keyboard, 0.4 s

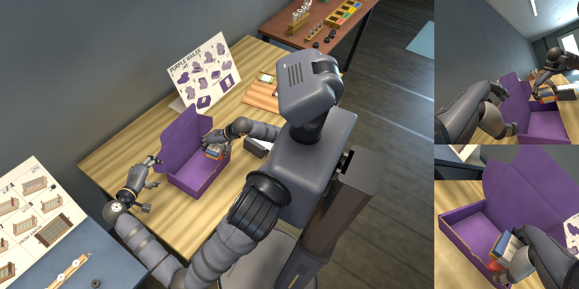R -12 1038 789, 0 100 0, -93 0 37, 77, tips 15 2 125, 21 94 126, 4 94 125, -12 94 121, -27 92 108. L -219 928 613, 43 69 58, -2 65 -76, 56, tips 15 -11 124, 24 -82 125, 6 -82 125, -10 -41 66, -21 -39 60. Base. Camera 1161, 0 78 63, 100 0 0

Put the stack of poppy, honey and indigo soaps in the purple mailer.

R> a43 f33 w3 e2 x15 L> a5 r16 w12 i3 q1 l5 x1
